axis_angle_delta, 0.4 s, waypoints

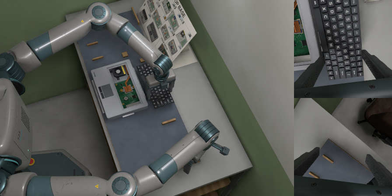R 797 -153 1069, 0 0 -100, -71 -70 0, 128. L 703 244 916, 0 3 -100, 97 26 1, 103. Base. Camera 525 -632 2510, 6 47 -88, 99 -11 1

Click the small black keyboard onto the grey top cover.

right position: 0.0 0.0 0.0
left position: -9.9 1.2 2.0; rotation: -0.84 0.22 -0.49 1.5; gripper: 9.3
base: 0.0 0.0 0.0
